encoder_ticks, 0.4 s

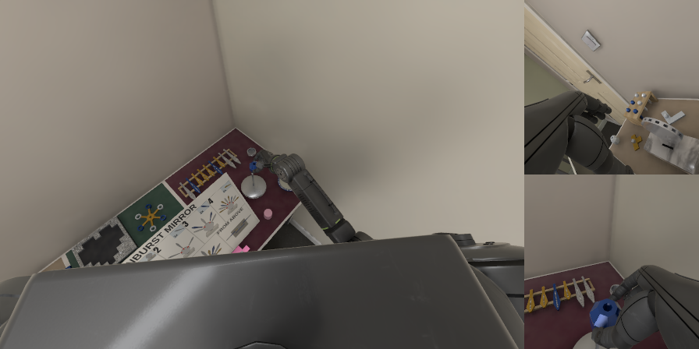R joints 6 12 -29 106 14 -56 49, 481 -8 199, 4 57 -82, 100 -8 0, 22, tips 13 15 105, 13 61 105, 5 38 53, -8 35 47, -18 35 43. L joints -42 1 76 132 7 -76 46, 22 609 303, -4 26 -97, 16 -95 -26, 81, tips 13 10 103, 18 -89 104, 3 -90 105, -11 -90 102, -24 -88 86. Torso joints 909. Base. Head -5 61. Camera 116 -5 781, 48 -4 -87, -9 -100 0
2119,2184,1713,3250,2206,1410,2609,22,13,15,105,13,61,105,5,38,53,-8,35,47,-18,35,43,1571,2057,2909,3550,2125,1181,2575,81,13,10,103,18,-89,104,3,-90,105,-11,-90,102,-24,-88,86,909,0,0,2048,1992,2741

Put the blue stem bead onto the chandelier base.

2135,2191,1668,3200,2181,1456,2649,7,14,31,102,15,46,102,5,38,52,-8,35,47,-18,35,43,1571,2057,2909,3550,2125,1181,2575,81,13,10,103,18,-89,104,3,-89,105,-11,-90,102,-24,-88,86,909,0,0,2048,1992,2741
